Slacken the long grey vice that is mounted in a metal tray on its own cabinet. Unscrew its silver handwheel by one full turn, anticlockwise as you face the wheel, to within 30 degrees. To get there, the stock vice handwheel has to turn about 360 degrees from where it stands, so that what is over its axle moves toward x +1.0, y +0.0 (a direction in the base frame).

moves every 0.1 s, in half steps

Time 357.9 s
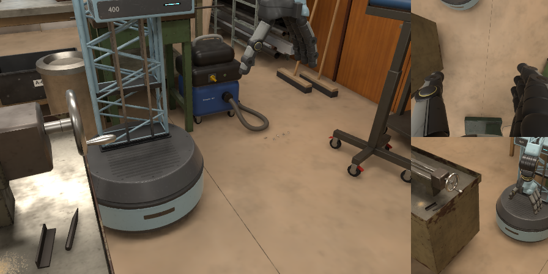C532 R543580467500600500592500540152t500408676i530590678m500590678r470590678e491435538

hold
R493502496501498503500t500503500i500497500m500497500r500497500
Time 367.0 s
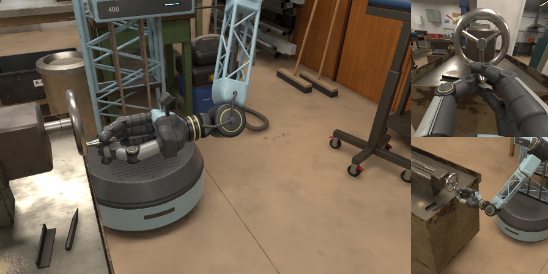C532 R445606408408501460460499592004t500491674i530489671m500518678r470498675e518515507

Ri500509504m500490496e506506506
hold
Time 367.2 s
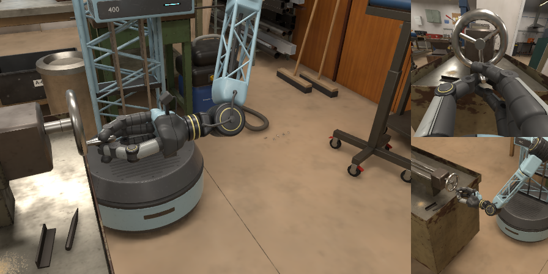C532 R445606408408500461461499592004t500491674i530491672m500519678r470498675e519515508

Rt500509496i500505502
Rt500504498i500502501m500495498
R502498507t500499500i500500501m500500501
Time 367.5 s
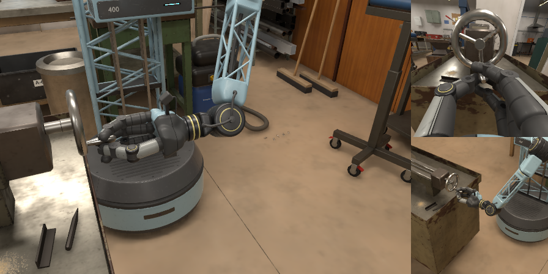C532 R445606408408500461461499592005t500491674i530491672m500519678r470498675e519515507

R504498508i500501500m500501500r500501500
R508500507i500502500
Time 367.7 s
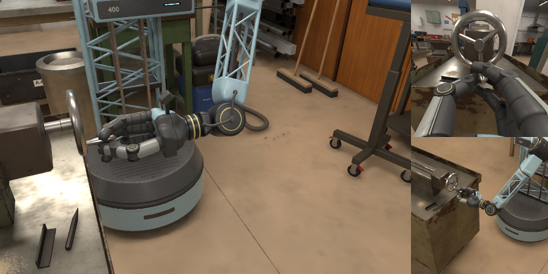C532 R445605409408500461461500592009t500488675i530491672m500520679r470498675e519515508

R508500507t500501499i500502500m500500499r500502500
R508502507t500500499i500503500m500501499r500503500
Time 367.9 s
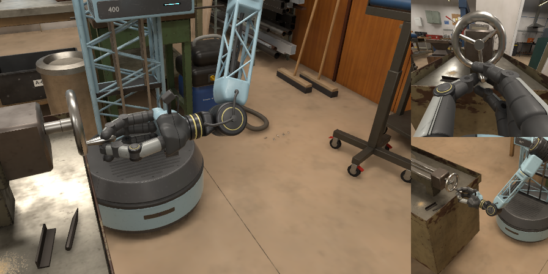C532 R446605409408500461461500592010t500488675i530492672m500521679r470499675e519515508

R514502509t500496499i500509502m500504499r500507501
R522500511t500490500i500519504m500508500r500516503
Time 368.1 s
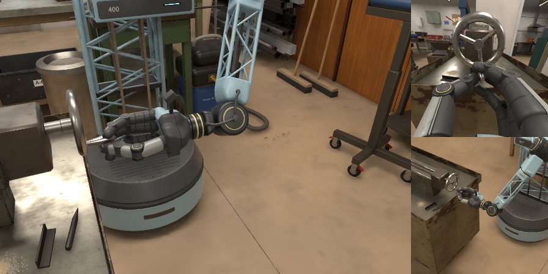C532 R448606410408500461461500592012t500487675i530495672m500522678r470501675e520515509

R533500515t500485501i500529505m500510500r500518503
R548500520t500486501i500534504m500510500r500519502
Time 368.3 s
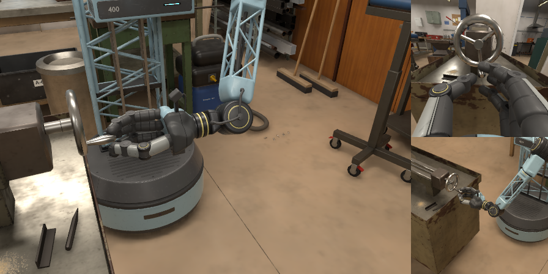C532 R451606411408500461461500592025t500480675i530510675m500528678r470513677e521515510

R565500527t500487501i500528502m500510500r500517501
R576500533t500488501i500515501m500511500r500515501
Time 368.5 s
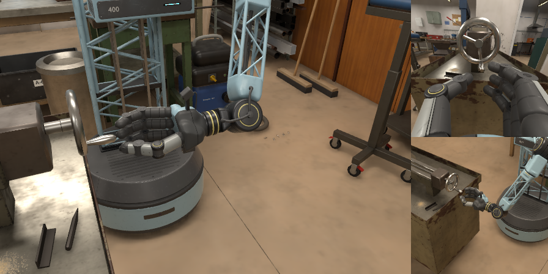C532 R458606414408500460460500592039t500472676i530530677m500534678r470523678e523514513

R576500531t500488500i500507500m500511499r500514500
R570500529t500488500i500506501m500512500r500513500
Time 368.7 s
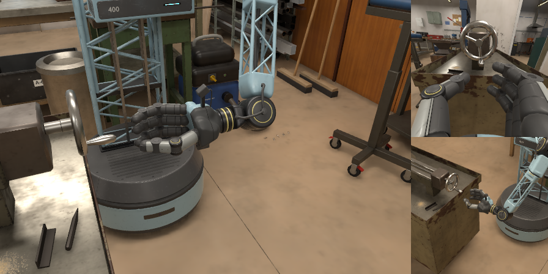C532 R466606418408500460460500592053t500465676i530536678m500541678r470532678e525514516

R552500521t500492500m500507500
R533500515t500496500i500503500m500503500
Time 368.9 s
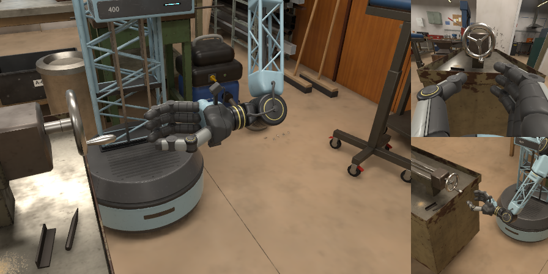C532 R473606421408500461461500592065t500459676i530539678m500547678r470539678e526514518

R515500507m500499500
R506498502m500498500
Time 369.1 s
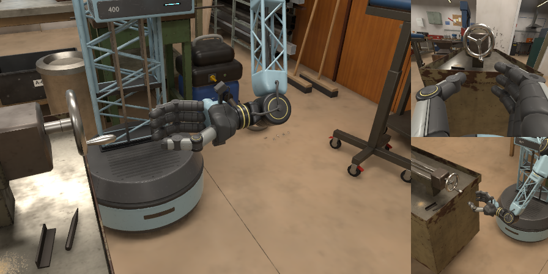C532 R475606421408500461461500592066t500458676i530540678m500547678r470540678e527514519

Rm500497500
R500500500m500497500
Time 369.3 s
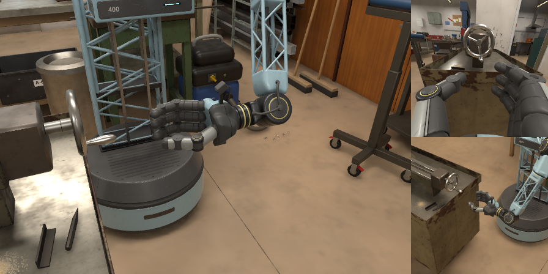C532 R475606421408500461461500592065t500458676i530540678m500546678r470540678e527514519

Rm500497500
Rm500497500
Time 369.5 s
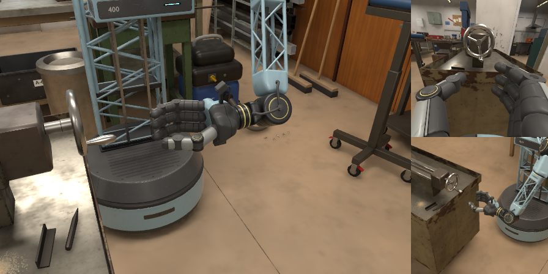C532 R475606422408500461461500592063t500458676i530540678m500544678r470540678e527514519

Rm500497500
Rm500497500
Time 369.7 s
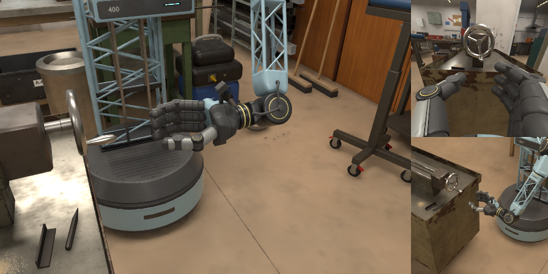C532 R475606422408500461461500592062t500458676i530540678m500543678r470540678e527514519

hold
hold
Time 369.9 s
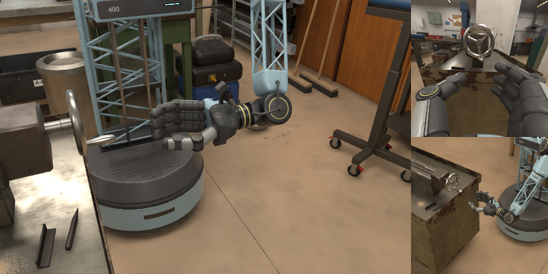C532 R475606422408500461461500592060t500458676i530540678m500541678r470540678e527514519

done
